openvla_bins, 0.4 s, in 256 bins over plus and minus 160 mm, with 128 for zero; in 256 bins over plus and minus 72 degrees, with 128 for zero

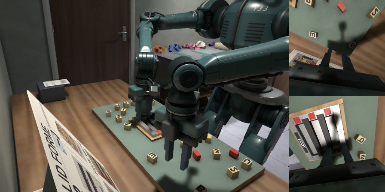R -4 72 780, -4 92 39, -84 18 -51, 32. L 75 149 480, -2 92 38, 72 28 -64, 33. Base. Camera 423, 4 -92 -39

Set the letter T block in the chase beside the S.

123 107 130 128 116 123 74 128 128 128 128 128 128 76 128 128 128
